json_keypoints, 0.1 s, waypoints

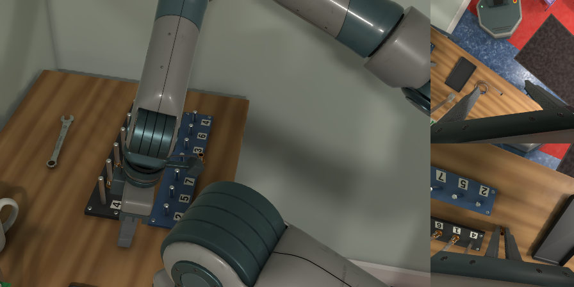R 549 -477 17, 17 -12 -98, 57 82 0, 13. L 666 -67 268, 0 0 -100, 0 100 0, 128. Camera 827 114 842, -46 -58 -67, -81 58 6
{"right": {"points": [528.5, -462.5, 134.7, 539.7, -490.1, 17.4, 558.5, -463.1, 17.4]}, "left": {"points": [666.3, -67.3, 387.7, 666.1, 7.0, 267.9, 666.0, -141.0, 267.5]}}

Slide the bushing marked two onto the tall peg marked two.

{"right": {"points": [523.4, -470.6, 171.4, 538.8, -494.1, 54.3, 550.2, -477.7, 54.2]}, "left": {"points": [666.9, -68.0, 387.8, 666.8, 6.1, 267.9, 666.8, -141.9, 267.7]}}
